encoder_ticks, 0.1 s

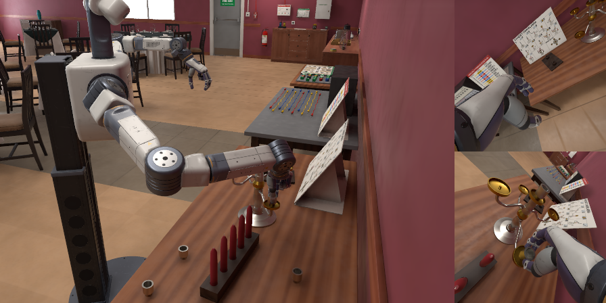R joints 50 57 -49 76 100 -72 -61, 574 -359 178, 0 -1 -100, 39 92 -1, 21, tips 14 30 123, 24 66 125, 6 65 124, -10 40 63, -21 39 57. L joints 39 104 -32 120 106 -54 -4, 429 399 373, 0 0 -100, -91 42 0, 55, tips 15 -12 125, 24 -82 125, 6 -82 126, -10 -40 66, -21 -39 59. Torso joints 720. Base. Camera 223 -1291 769, 19 90 -40, 98 -20 2
2622,2698,1495,2913,3187,1233,1356,21,14,30,123,24,66,125,6,65,124,-10,40,63,-21,39,57,2493,3235,1678,3412,3254,1434,1998,55,15,-12,125,24,-82,125,6,-82,126,-10,-40,66,-21,-39,59,720,0,0,2048

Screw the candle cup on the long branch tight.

2576,2772,1478,3054,3067,1412,1705,6,18,58,112,21,50,120,6,52,119,-10,40,60,-21,39,55,2492,3233,1681,3411,3252,1431,1999,55,15,-12,125,24,-82,125,6,-82,126,-10,-40,66,-22,-39,59,720,0,0,2048
